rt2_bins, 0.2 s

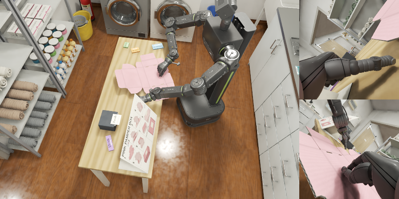R 499 5 8, 44 26 -86, 74 44 51, 0, tips 29 47 98, 17 49 106, 4 34 54, -8 31 49, -18 32 46. L 772 243 28, 57 15 -81, -82 10 -56, 21, tips 90 0 67, 18 -35 54, 5 -34 53, -8 -32 50, -18 -32 46. Base. Camera 887 1046 1448, -14 -50 -86, -96 27 1

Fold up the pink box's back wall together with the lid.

0 128 128 128 128 128 128 255 128 128 128 128 128 128 128 128 128 128 128 128 128 128 128 128 128 128 128 128 128 185 128 128 128 128 128 128 128 128 128 128 128 128 128 128 128 128 128 128
